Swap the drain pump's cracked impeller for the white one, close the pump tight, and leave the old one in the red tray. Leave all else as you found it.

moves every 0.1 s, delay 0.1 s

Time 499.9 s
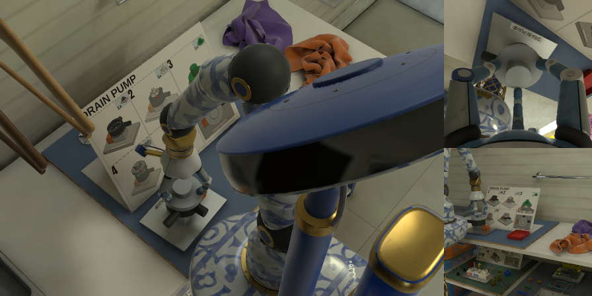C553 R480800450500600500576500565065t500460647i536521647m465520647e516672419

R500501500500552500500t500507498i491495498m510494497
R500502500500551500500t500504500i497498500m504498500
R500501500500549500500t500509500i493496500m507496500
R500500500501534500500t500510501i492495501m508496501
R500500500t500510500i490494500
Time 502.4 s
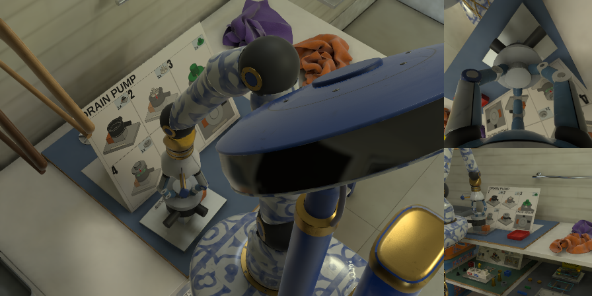C553 R480801450500600500405500531038t500473645i523514645m476513646e520672424

R500499500500446500500
R500499499499446500500
R500499499499446500500
R500499499500446500500
R500499499500446500500e510504511
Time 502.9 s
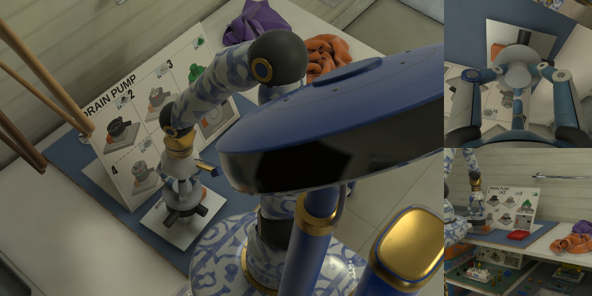C553 R480801450500600500425500434038t500473645i523514645m476513646e524673429

R500499499500446500500
R500499500500446500500
R500499499500446500500
R500498499500446500500
R500498500500446500500e516508518
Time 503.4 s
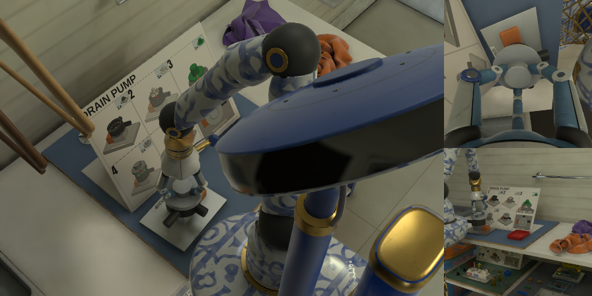C553 R480801450500600500519500402038t500473645i524513645m477513646e530676435

R500498500500446500500
R500497499500446500500
R500497499500448500500
R500499500500465500500
R500500501500487500500
